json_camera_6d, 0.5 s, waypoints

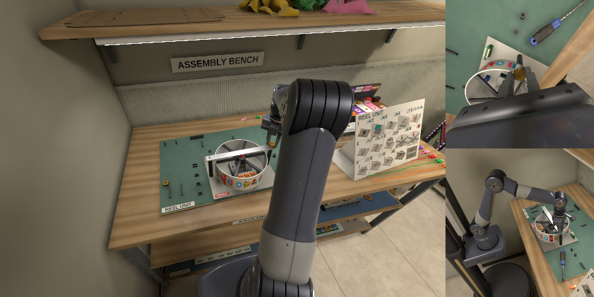R 213 -23 779, 0 71 70, 85 37 -38, 26. Base. Camera 688, 0 -72 -70
{"arm": {"position": [0.213, -0.023, 0.779], "rotation": [0.530, -0.595, 0.604, 0.848, 0.368, -0.381], "gripper": 0.026}, "base": [0.000, 0.000, 0.000]}

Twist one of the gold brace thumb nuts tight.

{"arm": {"position": [0.212, -0.022, 0.779], "rotation": [1.000, 0.016, -0.022, -0.027, 0.698, -0.716], "gripper": 0.020}, "base": [0.000, 0.000, 0.000]}
